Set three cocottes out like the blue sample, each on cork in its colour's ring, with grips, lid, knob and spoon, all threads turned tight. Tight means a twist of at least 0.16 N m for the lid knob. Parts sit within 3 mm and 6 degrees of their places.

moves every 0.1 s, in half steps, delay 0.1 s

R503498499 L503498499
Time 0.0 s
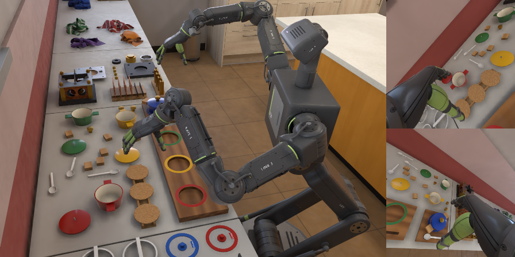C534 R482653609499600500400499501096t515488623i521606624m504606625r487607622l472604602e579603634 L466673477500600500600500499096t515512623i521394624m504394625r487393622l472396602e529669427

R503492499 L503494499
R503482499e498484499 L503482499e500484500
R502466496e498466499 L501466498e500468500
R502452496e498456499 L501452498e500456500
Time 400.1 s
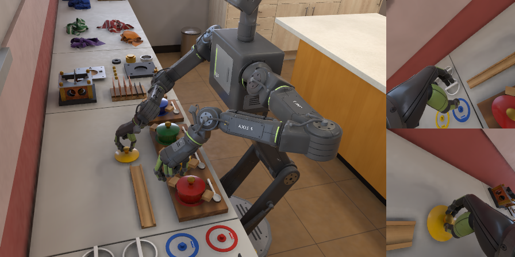C534 R437721538500600500402500521019t515530624i524564625m506564625r490542556l478542551e472679609 L489676448500600500596500530042t515482624i524425625m506424625r490460566l479461560e583622425

R503500503498500499500t500499500i500501500m500501500
R504500502498494499500t500497500i501503500m500503500
R502500501500460500500t500495500i500505500m500505500
R501500503500424500500t500494500i500507500m500506500r500498503l500499501
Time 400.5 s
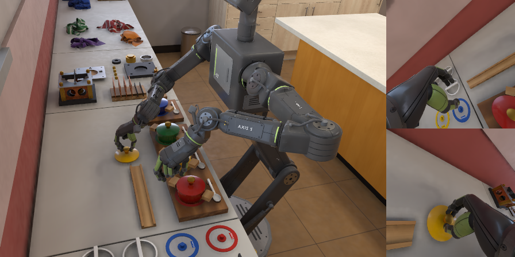C534 R437721538501600500401501515025t515527624i525566625m506567625r490542556l478542551e472678612 L489676448500600500596500530042t515482624i524425625m506424625r490460566l479461560e583622425

R502498505498408499500t500496500i499504500r500498506l501498505e481460583
R503498503498404499500m500502500r500499505l501497505
R501498503498404499500l501499505
R502496501498404499500m500499500r500500502l500499504
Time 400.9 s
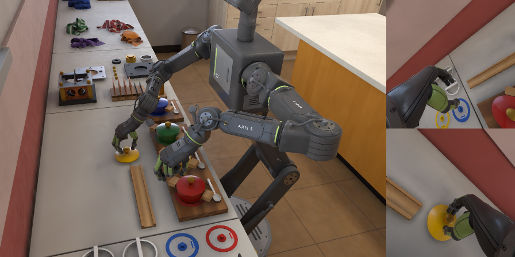C534 R437722538500600501409501458035t514522624i524571625m506572625r490540561l478540555e469672625 L489676448500600500596500529042t515482624i524425625m506424625r490460566l479461560e583622425

R500494500498410499500r500500502e476442533
R499496502498416499500r500500502e469434517
R498496504496422498500r500500502l501500501
R498496504496426498500r500500502
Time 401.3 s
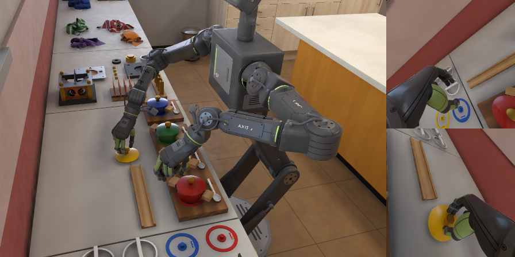C534 R438722538500600502456501410034t514522624i524571625m506571625r490540564l478539559e464660632 L489676448500600500596500530042t515482624i524425625m506424625r490460566l479461560e584622425

R499496502498428499500
R500496500498428499500
R500494500498424499500
R502496501498418499500
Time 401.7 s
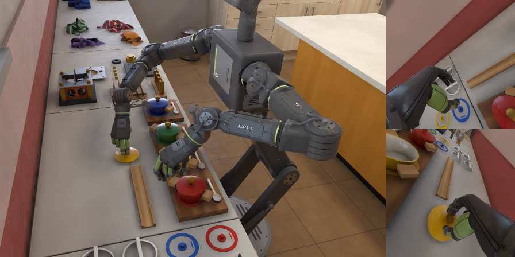C534 R437721538500600501509501400034t514522624i524571625m506571625r490540566l479539559e460654629 L489676448500600500596500530042t515482624i524425625m506424625r490460566l479461560e584622425

R502498501498410499500
R502498501500406500500
R502496501499404502500
R501494503499404502500
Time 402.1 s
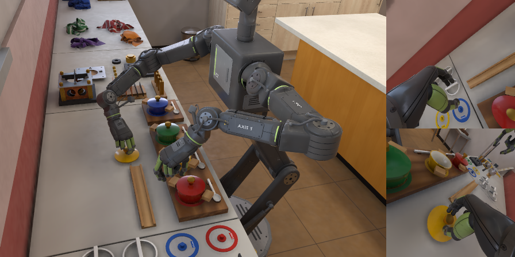C534 R437721538500600501568500427034t514522624i524571625m506571625r490540566l479539559e457656613 L489676448500600500596500530042t515482624i524425625m506424625r490460566l479461560e584622425

R501496503500404500500e498476390
R501496503500418500500
R499496502500446500500
R500500504502474501500
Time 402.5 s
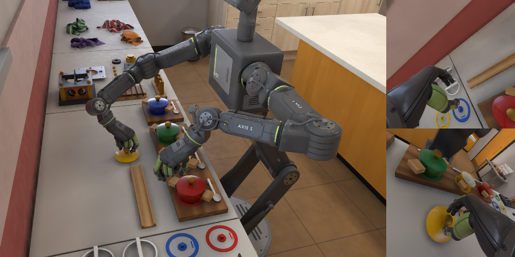C534 R437721537500600499600500491034t514522624i524571625m506571625r490540566l479539559e457652590 L489676448500600500596500530042t515482624i524425625m506424625r490460566l479461560e584622425

R500498504501490503500
hold
R501498503
R501498503500500500500
